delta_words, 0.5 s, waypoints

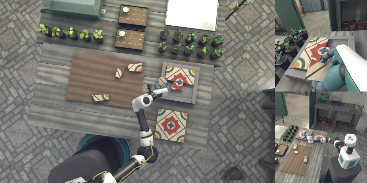R 165 1130 178, 15 68 72, 98 -2 -19, 31, tips 14 15 124, 15 76 125, 6 45 63, -10 42 56, -22 41 51. Base. Camera 2042, 0 99 10, 100 0 0

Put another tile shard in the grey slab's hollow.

R right 39 down 21 near 10 tipnear 10 cw 7 tipleft 2 close 15t503520497i502480496m500500500r500500500l500501500 B500500500
